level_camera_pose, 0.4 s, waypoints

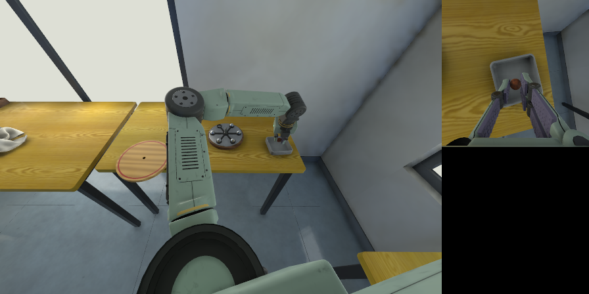R 288 506 519, 18 94 31, 98 -13 -16, 20. Base. Camera 580, 0 74 67, 100 0 0
R572626380518594531598487484020 B500500500

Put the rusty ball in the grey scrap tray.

R573630378518593531598487484015
